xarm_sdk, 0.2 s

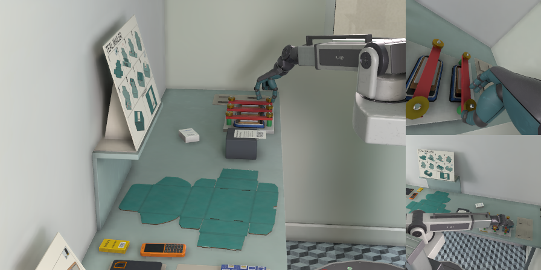R 487 -505 68, -1 0 -100, 91 -41 -1, 50, tips 14 13 123, 23 77 123, 6 77 123, -9 31 79, -18 32 70. Base. Camera 249 2149 941, 17 -91 -37, -98 -19 0
arm.set_servo_cartesian([487.4, -504.9, 67.8, -179.5, 0.2, 65.7])
arm.set_gripper_position(454)
arm.move_thumb(13.7, 12.6, 122.5)
arm.move_index(23.3, 77.1, 122.7)
arm.move_middle(6.2, 77.4, 122.9)
arm.move_ring(-8.7, 31.1, 78.6)
arm.move_little(-18.0, 32.0, 70.1)
base.move(0.0, 0.0, 0.0)

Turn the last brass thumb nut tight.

arm.set_servo_cartesian([509.6, -505.3, 67.6, -179.8, 0.2, 65.6])
arm.set_gripper_position(322)
arm.move_thumb(15.2, 19.0, 121.7)
arm.move_index(23.3, 77.3, 122.7)
arm.move_middle(5.8, 76.9, 122.9)
arm.move_ring(-8.8, 31.0, 78.2)
arm.move_little(-17.6, 32.3, 70.6)
